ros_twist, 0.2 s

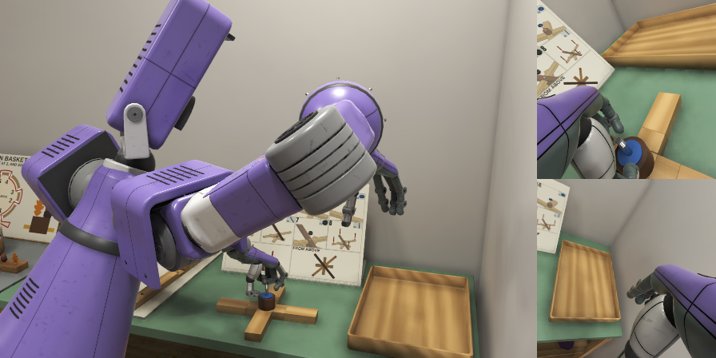R 404 -267 381, 0 0 -100, 100 0 0, 96, tips 15 -12 123, 21 106 124, 4 106 125, -13 107 122. L 470 93 55, 0 -16 -99, -99 11 -2, 27, tips 16 -16 107, 16 -73 108, 6 -43 74, -10 -40 66. Base. Camera -340 -862 699, 62 74 -26, 76 -65 0

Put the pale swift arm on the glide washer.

right_twist: {linear: {x: 0.000, y: 0.000, z: 0.000}, angular: {x: 0.00, y: 0.00, z: 0.00}}
right_gripper: {position: 0.096}
right_thumb: {thumb_x: 0.000, thumb_y: 0.000, thumb_z: 0.000}
right_index: {index_x: 0.000, index_y: 0.000, index_z: 0.000}
right_middle: {middle_x: 0.000, middle_y: 0.000, middle_z: 0.000}
right_ring: {ring_x: 0.000, ring_y: 0.000, ring_z: 0.000}
left_twist: {linear: {x: -0.001, y: 0.000, z: 0.081}, angular: {x: 0.00, y: 0.00, z: 0.00}}
left_gripper: {position: 0.023}
left_thumb: {thumb_x: 0.000, thumb_y: -0.016, thumb_z: 0.001}
left_index: {index_x: 0.000, index_y: 0.000, index_z: 0.000}
left_middle: {middle_x: 0.000, middle_y: 0.000, middle_z: 0.000}
left_ring: {ring_x: 0.000, ring_y: 0.000, ring_z: 0.000}
cmd_vel: {linear: {x: 0.000, y: 0.000}, angular: {z: 0.00}}
